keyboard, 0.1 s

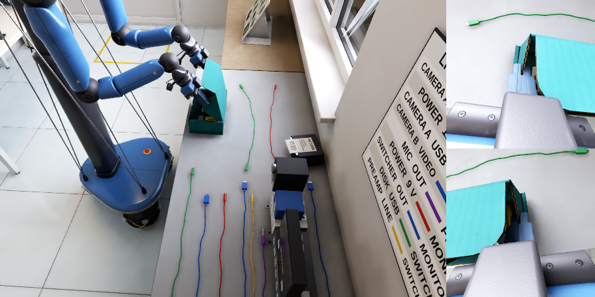R -70 797 953, 57 82 -5, -7 -1 -100, 2. L -49 798 1169, 57 82 -6, -12 1 -99, 2. Base. Camera 1720, 1 75 66, 100 -1 0

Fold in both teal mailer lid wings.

R> a7 f8 w2 e2 l5 x1 L> a7 f8 s1 k1 q2 l5 x1
